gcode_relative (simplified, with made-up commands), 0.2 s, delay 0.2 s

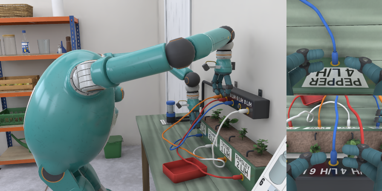R 567 -209 268, -1 0 -100, -1 100 0, 24, tips 0 -21 130, 12 20 131, -12 21 131. L 522 1 71, 3 -3 -100, 11 99 -2, 32, tips 0 25 130, 12 -24 131, -12 -24 131. Base. Camera 114 -1209 497, 13 97 -20, 99 -14 -3

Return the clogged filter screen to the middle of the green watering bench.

T1 G91 G1 X-22.0 Y-20.8 Z10.7 A-1.1 B-11.5 C-0.9 S24.2
T2 G91 G1 X2.8 Y28.0 Z18.2 A-4.2 B-11.4 C0.8 S46.9
T2 M100 (thumb) 0.0 0.3 -1.1
